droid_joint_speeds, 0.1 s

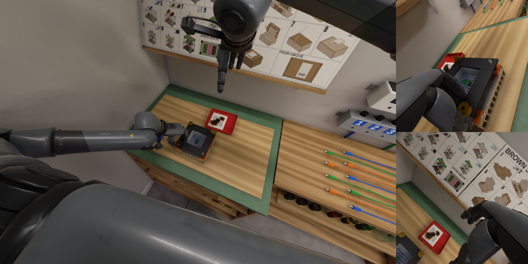R joints 96 44 -62 101 -111 94 -106, 503 49 453, 0 0 -100, 100 0 0, 96, tips 17 -13 122, 29 106 123, 6 107 125, -18 107 121. L joints 13 79 -54 128 40 -31 24, 432 206 105, -2 -1 -100, -74 67 1, 35, tips 17 -21 124, 26 -72 125, 6 -72 124, -13 -40 67. Torso joints 769. Base. Head 16 56. Camera 119 20 712, 54 15 -83, 28 -96 0

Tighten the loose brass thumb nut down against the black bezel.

[0.00, 0.01, 0.01, 0.00, 0.01, 0.00, 0.00, 0.00, 0.000, 0.000, 0.000, 0.000, 0.000, 0.000, 0.000, 0.000, 0.000, 0.000, 0.000, 0.000, -0.84, -1.04, 0.64, 0.12, -1.64, -1.57, 1.85, 0.63, 0.000, 0.000, 0.000, 0.000, 0.000, 0.000, 0.000, 0.000, 0.000, 0.000, 0.000, 0.000, -0.004, 0.000, 0.000, 0.00, 0.00, 0.00]
